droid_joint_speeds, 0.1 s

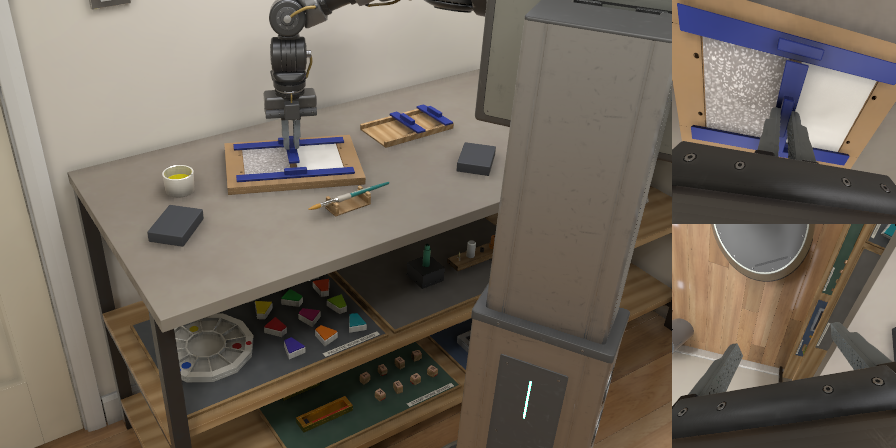R joints 101 -20 -125 113 -50 -4 -142, 314 42 945, 0 0 -100, 0 100 0, 110. L joints 75 35 120 86 67 -12 5, 238 681 861, 1 1 -100, 61 -80 0, 11. Torso joints 846. Base. Camera -1079 -151 1661, 73 40 -55, 48 -88 0

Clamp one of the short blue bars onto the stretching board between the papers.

[0.00, -0.01, 0.00, -0.02, 0.00, 0.01, 0.00, 0.00, -0.02, 0.04, 0.02, -0.07, 0.02, 0.04, 0.00, 1.00, 0.000, 0.000, 0.000, 0.00]
